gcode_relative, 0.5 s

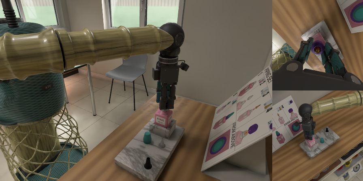R 794 91 166, 1 0 -100, 62 -79 0, 38. Camera 981 -427 488, -46 76 -46, 86 51 0

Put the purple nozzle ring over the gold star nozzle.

G91 G1 X0.0 Y0.2 Z-1.3 A0.1 B0.0 C-24.9 S34.9
